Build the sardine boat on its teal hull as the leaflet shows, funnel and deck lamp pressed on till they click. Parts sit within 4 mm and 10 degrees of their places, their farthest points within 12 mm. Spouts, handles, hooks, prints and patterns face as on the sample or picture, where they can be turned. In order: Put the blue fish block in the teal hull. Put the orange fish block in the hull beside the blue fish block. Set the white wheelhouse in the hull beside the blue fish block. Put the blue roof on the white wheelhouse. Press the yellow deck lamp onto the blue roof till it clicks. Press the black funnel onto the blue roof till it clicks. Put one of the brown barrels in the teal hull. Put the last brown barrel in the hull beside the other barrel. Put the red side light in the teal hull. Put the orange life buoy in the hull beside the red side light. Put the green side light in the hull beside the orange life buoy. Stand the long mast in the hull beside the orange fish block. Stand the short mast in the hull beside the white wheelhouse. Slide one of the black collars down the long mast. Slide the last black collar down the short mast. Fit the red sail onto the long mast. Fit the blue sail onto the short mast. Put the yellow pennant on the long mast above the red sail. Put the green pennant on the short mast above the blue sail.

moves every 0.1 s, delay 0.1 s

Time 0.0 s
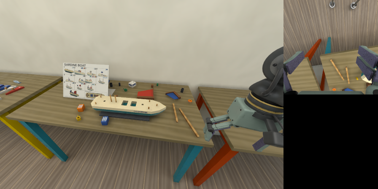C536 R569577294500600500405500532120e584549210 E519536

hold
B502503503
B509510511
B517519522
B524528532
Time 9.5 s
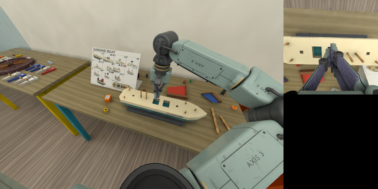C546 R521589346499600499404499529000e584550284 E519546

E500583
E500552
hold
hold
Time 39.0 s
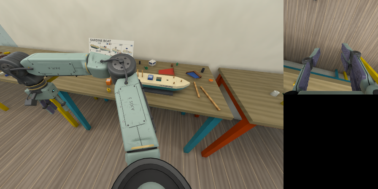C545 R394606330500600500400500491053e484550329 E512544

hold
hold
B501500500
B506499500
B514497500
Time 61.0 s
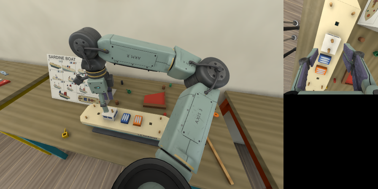C545 R462585324498600499482500598062e551548318 E512544

R500476500500470499500e491493502
R500477500500474500500e494487497
R500478500500479500500
R500483500500486500500
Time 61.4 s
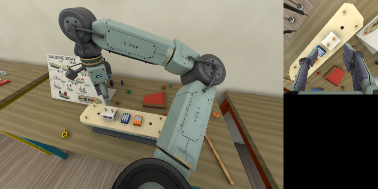C545 R462575324499600499444501583062e547546319 E512544

R500491500500493500500
R500497500
hold
hold
hold
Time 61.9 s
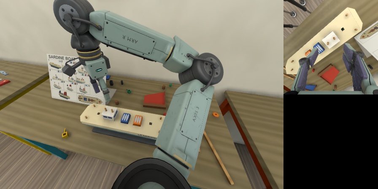C545 R462571324499600499437500577062e546545319 E512544

B504505500
B513512500
B523521500
B531528500
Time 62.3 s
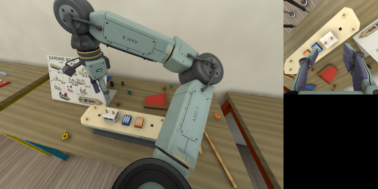C544 R462571324499600499437500578062e547545318 E512544

B537534501
B540537501
B542539500
B539536500
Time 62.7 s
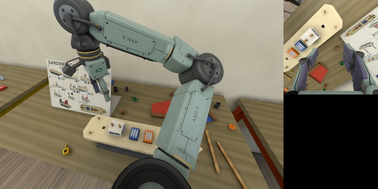C545 R462571324499600499437500578062e547545317 E512544

B535533500
B528526501
B521519500
B511510500
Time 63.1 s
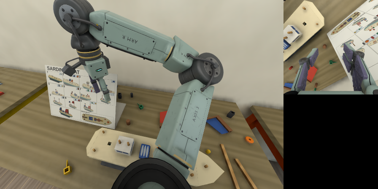C545 R462571324499600498437501578062e546545319 E512544

hold
hold
hold
hold
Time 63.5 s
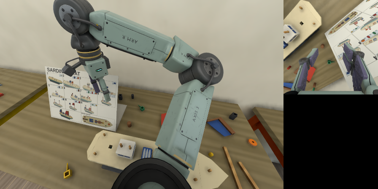C545 R462571324499600499437500578062e546545319 E512544

hold
hold
R498492508501501502500
R496484518502501503504
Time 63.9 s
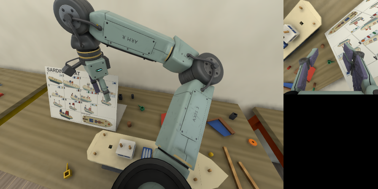C545 R462571324499600499437500578062e546545319 E512544

R493475529504500505500
R490469538506499506508
R488466546507497507500
R487467550507495507506
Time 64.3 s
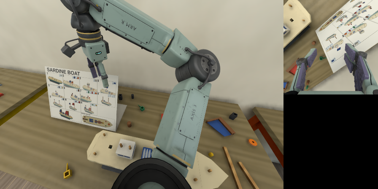C545 R458559338491599505437491577071e543543320 E512544

R487474550507494505500
R487480551507493504505
R488491549507492502500
R489501547506491501504
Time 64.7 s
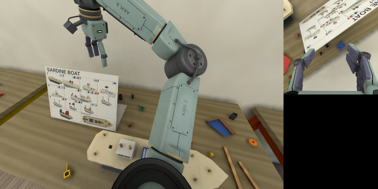C545 R453549359483598512431480570079e534540322 E512544

R490513542504489499500
R490524541503487497504
R491536538502484496500
R491544535502481494500
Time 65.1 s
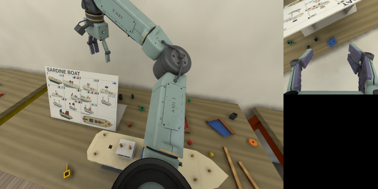C545 R449556376484598513420479556086e525543326 E512544

R492551531502479493500
R493554527501478493500
R494557524500479493500
R495559523499481494500
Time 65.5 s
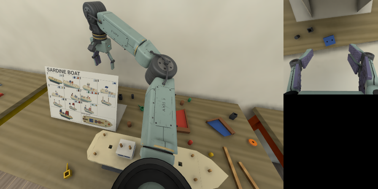C545 R446577389490599510405488529086e518552331 E512544

R495558521499483494500
R495558519498485495500
R496557516496489495500
R497553513496492496500
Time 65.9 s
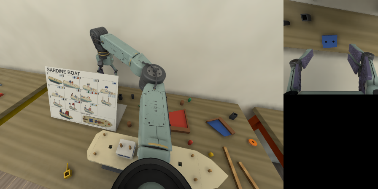C545 R443601398496600504400496506086e511562335 E512544

R498541507497495498500
R499528503499498499500
R500514501
hold
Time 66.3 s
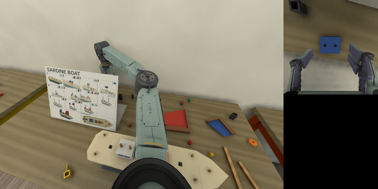C545 R443617401500600500400500500086e505570336 E512544

hold
hold
hold
R501508500499501500500
R501516500499503500500
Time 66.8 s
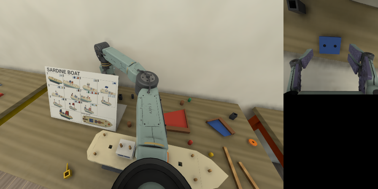C545 R443618401500600500400500500086e505571336 E512544

R501522500
R501523501500503500500
R501521501
R500518500
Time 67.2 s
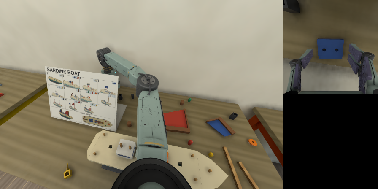C545 R443627401500600499400500504086e506575337 E512544

R500509500
R500503500
hold
R500500500500500500460
R500500500500500500460
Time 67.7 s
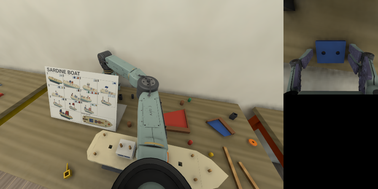C545 R443630401500600500400500504086e507577337 E512544

R500500500500500500460
R500500499500500500460
R500500499500500500460
R499500500500500500460
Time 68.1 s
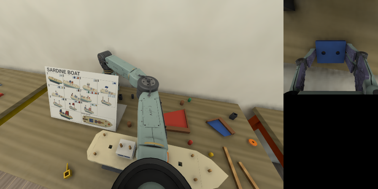C545 R443630401500600500400500505068e507577337 E512544

R500500501500500500490
R500500500500500500490
R500500500500500500490
hold
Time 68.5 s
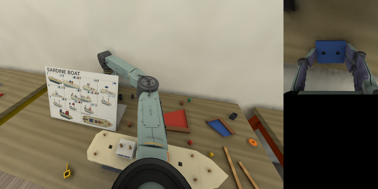C545 R443630401500600500400500505067e507577337 E512544

hold
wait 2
R500490500
R503481498
R512479493500501500500
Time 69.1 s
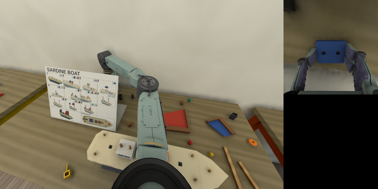C545 R443628401500600500400500504067e507575337 E512544

R522482487e529497498
R533483481499502500500
R539482477498503499500
R542480476498504499500e547487488
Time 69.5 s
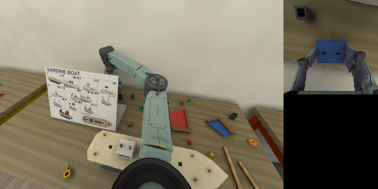C545 R452621396500600500400500506067e518574336 E512544

R541480475498503500500e546482485
R541481474498503500500e545476481
R541481473498503499500e542474478
R539482472498503499500e539480477
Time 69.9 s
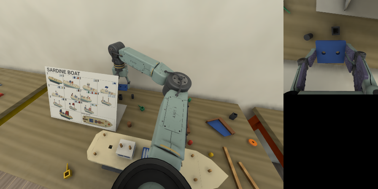C545 R469613385500600499401500511067e538567330 E512544

R537482470498503500500
R534484467499503500500e536483473
R530485463499503500500e534477469
R523486459499503500500e530479469
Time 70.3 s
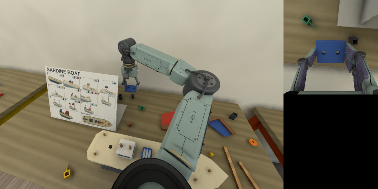C545 R485605373501600498401501515067e555559319 E512544

R515487456e525488473
R507487454499502500500
R502485452499502500500
R497483452499502500500
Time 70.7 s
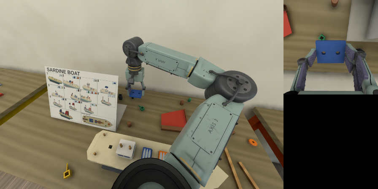C545 R492600354501600498402501518067e567553306 E512544

R492482453
R487481454499501501500
R483480456e499491495
R477480462e492490504
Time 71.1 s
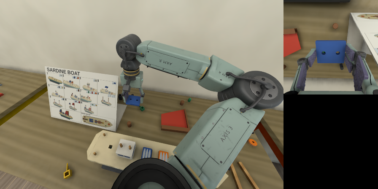C545 R490592335500600499402501520067e571548299 E512544

R473483472500500500500
R472485479
R477488486
R487493493
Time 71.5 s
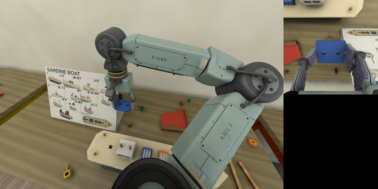C545 R480585321501600499402501521067e566542302 E512544

hold
R499500500500500501500
hold
R500500500 B499499500
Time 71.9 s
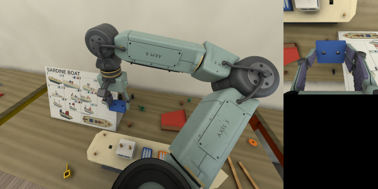C545 R476583319500600499402500521067e564540303 E512544

B492496500
B479489500
B465482500
B455476500
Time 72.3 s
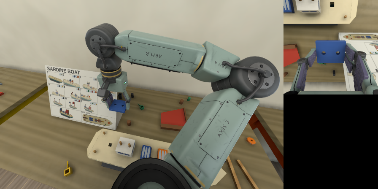C545 R477584319500600498402500521067e565540300 E512544

B450474499
B451474499
B456477500
B467483500
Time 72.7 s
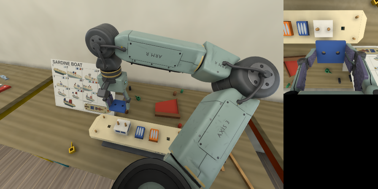C545 R477583319500600499402500521067e564540303 E512544

B482491500
hold
hold
hold
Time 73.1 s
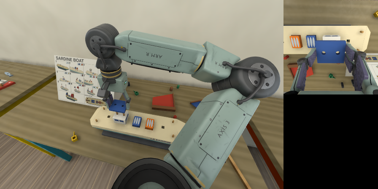C545 R477583320500600499402500521067e564540303 E512544

hold
hold
hold
R499506499
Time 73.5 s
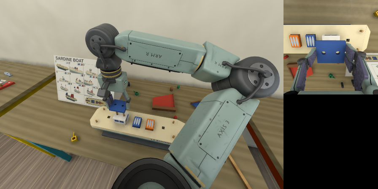C545 R477583320500600499402500521067e564540303 E512544

R499511497
R499514497
R499513499
R500508500
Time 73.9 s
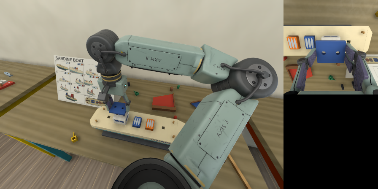C545 R476587319500600499402500521067e564542303 E512544

hold
hold
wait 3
R500500501
hold
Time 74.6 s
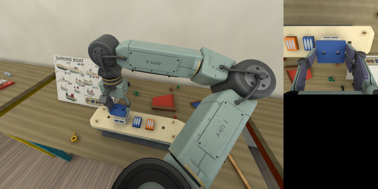C545 R476589319500600499402500521067e564543303 E512544

hold
hold
R499505500500499500500
R499511500
R499514500
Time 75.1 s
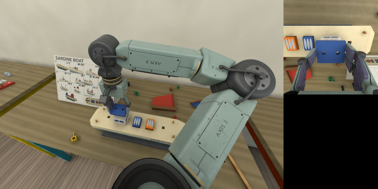C545 R476590319500600499402500520067e564543304 E512544

R500513500
R500513500
R500512500
R500507500
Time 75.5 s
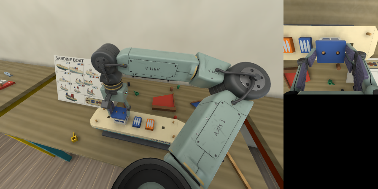C545 R476596319500600499402500520067e565545305 E512544

hold
hold
R500501500500500500511
hold
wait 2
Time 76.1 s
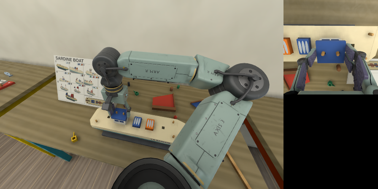C545 R476598319500600499402500520067e565546305 E512544

hold
hold
hold
hold
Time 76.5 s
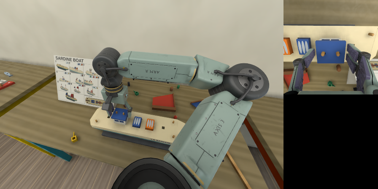C545 R476598319500600499402500520078e565546305 E512544

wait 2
R501489500
R503478500500500500497
R511473501
R521475501500501500488
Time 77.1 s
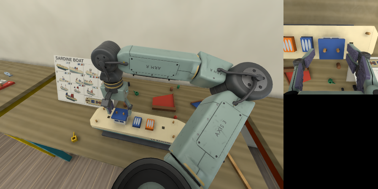C545 R477592319499600499402500520076e565545304 E512544

R535482502500502500500e524505474
R548490502500503500484e531513467
R556496502500503500500e535520461
R560499502500503500483e532510449
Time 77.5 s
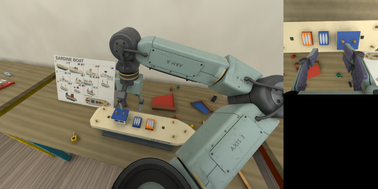C545 R493585320499600499403499523059e574547294 E512544

R560501502500503499500e527501442
R560501502500504499484e521498441
R562502502500504499500e515496440
R560503502500504499492e510500449
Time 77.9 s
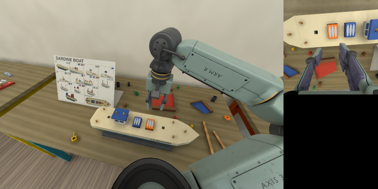C545 R519586321499600500404499528039e587550271 E512544

R559507502500504499500e506499452
R558513503500504499500e504502458
R557521502500504499500e505511466
R553527502500504499500e502507469
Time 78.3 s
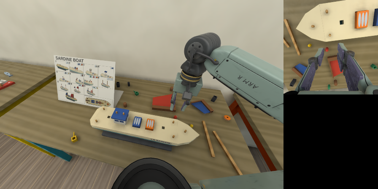C545 R544589322499600499406499533034e591551250 E512544

R549533502500503499500e501507473
R545538502501503499500e503516480
R538543502
R528544502500502499500
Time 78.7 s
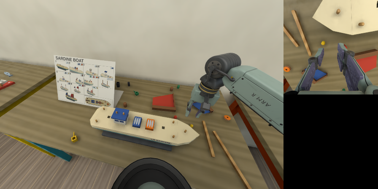C545 R565604323499600500407499538034e592556239 E512544

R515537501
R505527501
R500515501
hold
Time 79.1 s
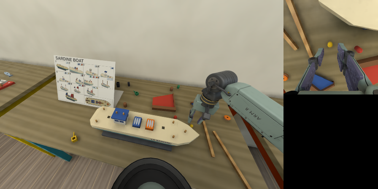C545 R570618323499600499408500539034e594565236 E512544

hold
hold
R500511498501500500500
R500522497
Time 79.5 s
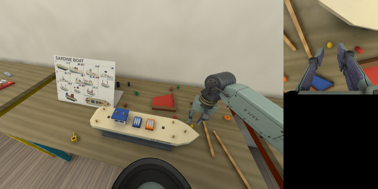C545 R570619323500600500408500539034e594565237 E512544

R500527497
R500524499
R500515500
hold
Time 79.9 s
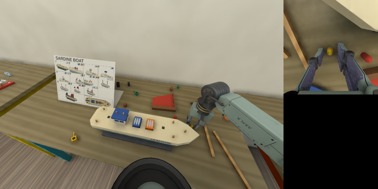C545 R570629322500600500408500539034e594571235 E512544

R500500500
R500500500500500500466
hold
hold
hold
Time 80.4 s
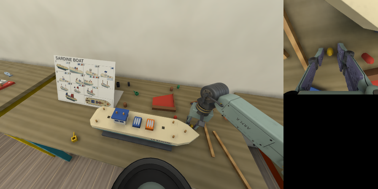C545 R570630322500600500408500539031e595571235 E512544

hold
hold
hold
hold
